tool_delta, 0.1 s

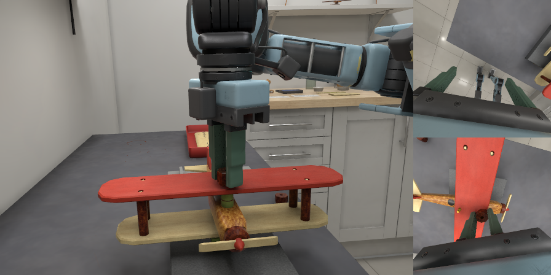R 22 143 407, -1 100 0, 51 1 -86, 25. L 219 86 177, 0 100 0, -36 0 93, 110. Base. Camera 288, -1 22 97, 100 3 0

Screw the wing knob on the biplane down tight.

R501501500500501556475 L500500500 B500500500
